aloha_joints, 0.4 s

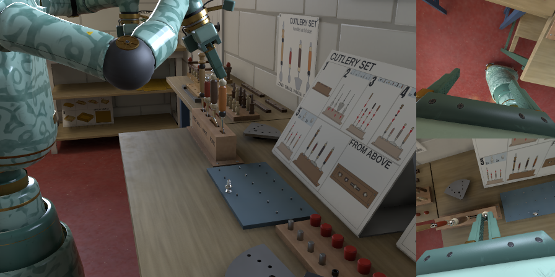R joints 76 33 -54 107 101 -130 -77, 561 -171 222, 43 0 -90, 1 -100 0, 11. L joints 91 73 -77 127 -128 118 -166, 388 318 190, 0 0 -100, 0 -100 0, 110. Torso joints 299. Base. Camera 295 -1134 402, 22 92 -33, 97 -24 -1
[1.596, 1.269, -1.350, 2.209, -2.236, 2.061, -2.897, 1.00, 1.330, 0.585, -0.947, 1.869, 1.760, -2.276, -1.339, 0.10, 0.299, 0.000, 0.000, 0.000]

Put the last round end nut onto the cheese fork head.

[1.596, 1.268, -1.350, 2.209, -2.236, 2.062, -2.897, 1.00, 1.320, 0.584, -0.946, 1.869, 1.747, -2.269, -1.345, 0.00, 0.299, 0.000, 0.000, 0.000]
